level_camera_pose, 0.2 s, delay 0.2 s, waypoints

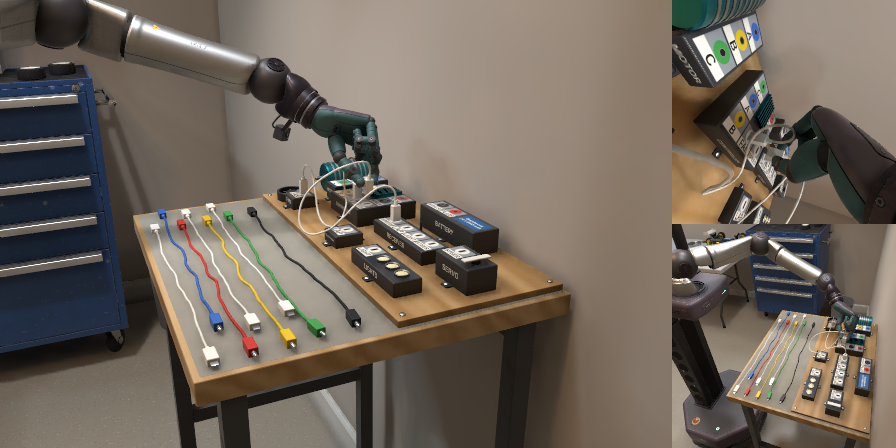R 47 286 1006, 29 68 -67, 92 -1 39, 3, tips 16 34 124, 16 57 126, 6 45 63, -10 43 56, -22 42 51. Base. Camera 1190, -1 34 94, 100 2 0
R512571501529568433592499539003t500500500i500500500m500500500r500500500l500500500 B500500500

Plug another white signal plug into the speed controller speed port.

R511575501530567432592498539000t501511497i502488496
